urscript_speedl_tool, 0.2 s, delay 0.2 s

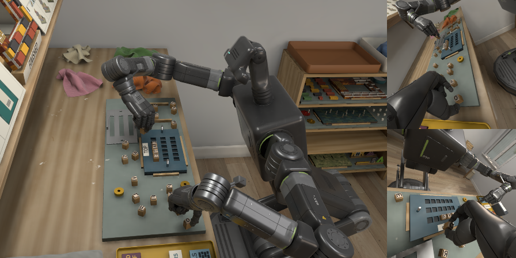R -109 792 1086, -1 100 -1, 85 0 -53, 5, tips 15 33 124, 16 61 125, 7 45 63, -10 42 56, -22 41 51. L 52 833 737, 0 100 0, 53 0 -85, 18, tips 15 -23 124, 15 -70 125, 6 -43 74, -10 -40 66, -22 -39 59. Base. Camera 894, 5 58 81, 100 -8 0

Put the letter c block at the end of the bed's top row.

speedl(in_tool([0.056, 0.042, 0.018, 0.01, -0.03, -1.12]), a=5) # right
rq_move(255) # right
set_thumb([0.000, 0.000, 0.000]) # right
set_index([0.000, 0.000, 0.000]) # right
set_middle([0.000, 0.000, 0.000]) # right
set_ring([0.000, 0.000, 0.000]) # right
set_little([0.000, 0.000, 0.000]) # right
speedl(in_tool([0.000, 0.000, 0.000, 0.00, 0.00, 0.00]), a=5) # left
rq_move(206) # left
set_thumb([0.000, 0.000, 0.000]) # left
set_index([0.000, 0.000, 0.000]) # left
set_middle([0.000, 0.000, 0.000]) # left
set_ring([0.000, 0.000, 0.000]) # left
set_little([0.000, 0.000, 0.000]) # left
set_base([0.000, 0.000, 0.00])
